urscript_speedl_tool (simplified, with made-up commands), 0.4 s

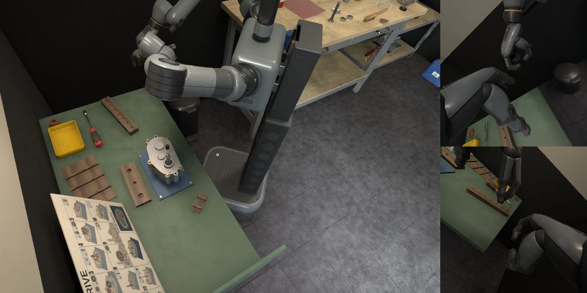R -262 828 1085, 0 100 0, -82 0 -57, 10, tips 18 28 108, 26 65 109, 6 44 75, -13 40 67. L -234 783 929, 1 100 0, 58 0 -81, 96, tips 17 11 122, 29 -103 124, 6 -106 124, -18 -106 121. Base. Camera 1807, 8 82 57, 99 -10 0

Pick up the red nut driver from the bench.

right: speedl(in_tool([0.000, 0.000, 0.000, 0.00, 0.00, 0.00]), a=5)
right: rq_move(228)
right: set_thumb([0.000, 0.000, 0.000])
right: set_index([0.000, 0.000, 0.000])
right: set_middle([0.000, 0.000, 0.000])
right: set_ring([0.000, 0.000, 0.000])
left: speedl(in_tool([-0.075, 0.007, 0.033, 0.00, 0.00, -0.36]), a=5)
left: rq_move(87)
left: set_thumb([0.000, -0.018, 0.001])
left: set_index([-0.003, 0.033, 0.000])
left: set_middle([0.000, 0.043, 0.002])
left: set_ring([0.005, 0.041, 0.000])
set_base([0.000, 0.000, 0.000])
